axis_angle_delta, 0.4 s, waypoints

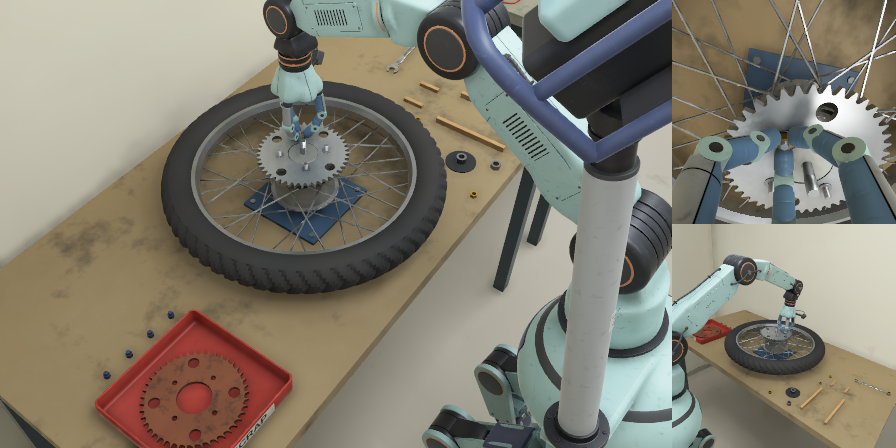R 586 24 144, -7 5 -100, -97 24 8, 8, tips 0 -12 146, 11 6 147, -10 6 147. Base. Camera -168 777 1083, 44 -49 -75, -76 -66 -1

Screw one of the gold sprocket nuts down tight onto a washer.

position: -0.1 0.0 -0.2; rotation: -0.07 0.06 -1.00 41.3; gripper: 0.0; thumb: 0.0 0.7 -0.3; index: -1.0 -0.6 -0.6; middle: 1.1 -0.6 -0.6
base: 0.0 0.0 0.0
